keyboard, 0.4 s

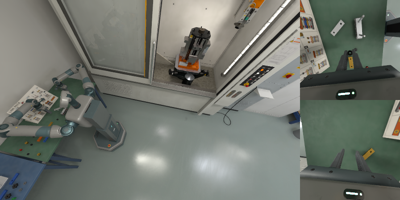R -1158 1383 943, 0 100 0, -98 0 19, 46. L -1210 1321 585, 0 100 0, 98 0 -19, 19. Base. Camera 1460, 5 85 52, 100 -5 0

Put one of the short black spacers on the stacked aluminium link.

L> d9 r12 w55 x8
